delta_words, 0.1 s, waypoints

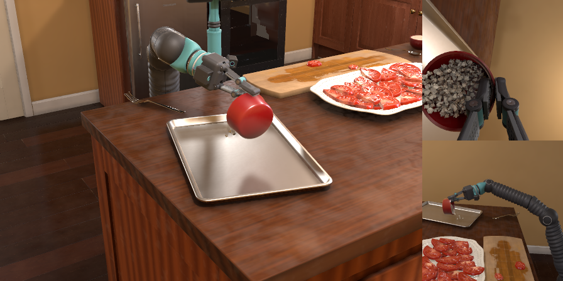R 81 416 1114, 77 30 -57, 29 -95 -11, 6. Camera 1446, -1 43 90, 100 1 0

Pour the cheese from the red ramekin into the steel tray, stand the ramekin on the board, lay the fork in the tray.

R left 1 down 3 away 7 tipnear 8 ccw 2 close 6
